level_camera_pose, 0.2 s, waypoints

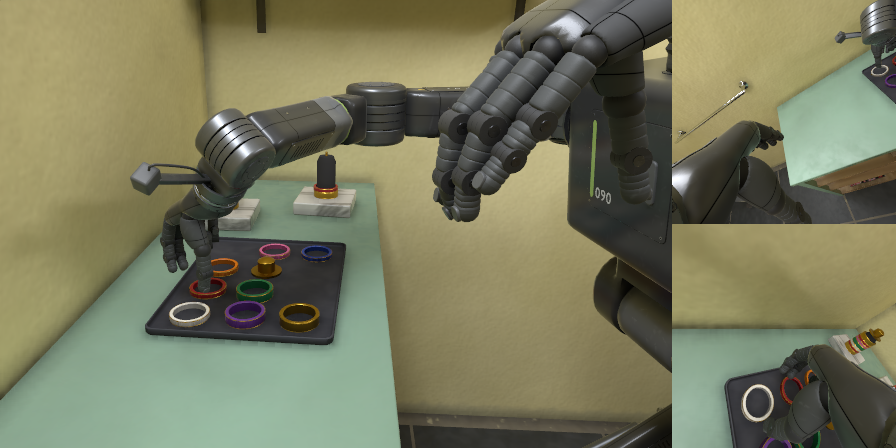R -199 328 656, -3 100 -1, -66 -1 75, 63, tips 15 8 124, 23 86 125, 6 86 125, -10 40 66, -21 39 60. L 127 87 296, 0 100 0, 99 0 14, 96, tips 15 12 123, 21 -106 124, 4 -106 125, -13 -107 122, -28 -104 102. Base. Camera 1179, 1 36 93, 100 -2 0
R450582414497600499434499575063t500500500i500500500m500500500r500500500l500500500 L532522324500600500599500514096t500500500i500500500m500500500r500500500l500500500 B500500500

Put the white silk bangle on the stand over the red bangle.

R449586412496600498433499574065m500501500
